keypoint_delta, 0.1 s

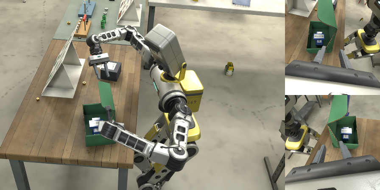R -137 1124 1472, 33 63 -70, -89 -3 -45, 44. L -61 1125 1101, 2 63 77, 100 3 -5, 44. Base. Camera 2199, 5 65 76, 100 -7 0

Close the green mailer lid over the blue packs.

R534524526473476456454478482 L541523491459477528452479495 B500500500
